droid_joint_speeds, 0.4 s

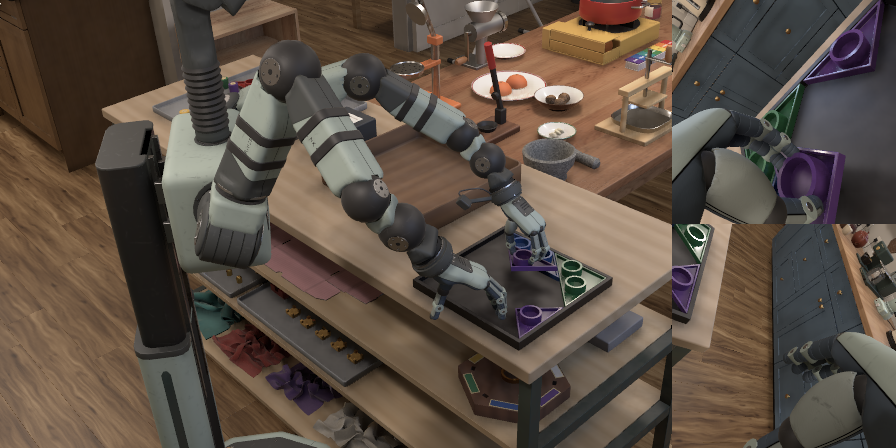R joints 158 -4 -49 126 -42 -5 -23, 433 -359 204, 0 0 -100, 100 0 0, 81, tips 13 -10 103, 18 89 104, 3 90 105, -11 90 102. L joints 116 -14 7 65 -19 -16 -22, 623 -32 62, 0 0 -100, -66 75 0, 33, tips 13 -15 104, 20 -60 105, 5 -61 105, -8 -35 47. Torso joints 735. Base. Camera 203 -1394 1039, 3 85 -53, 99 -9 -9

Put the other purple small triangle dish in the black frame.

[0.00, 0.00, 0.00, 0.00, 0.00, 0.00, 0.00, 0.00, 0.000, 0.000, 0.000, 0.000, 0.000, 0.000, 0.000, 0.000, 0.000, 0.000, 0.000, 0.000, -0.05, -0.03, -0.02, -0.03, 0.03, 0.03, -0.01, 0.78, 0.000, 0.000, 0.000, 0.000, 0.000, 0.000, 0.000, 0.000, 0.000, 0.000, 0.000, 0.000, 0.000, 0.000, 0.000, 0.000]
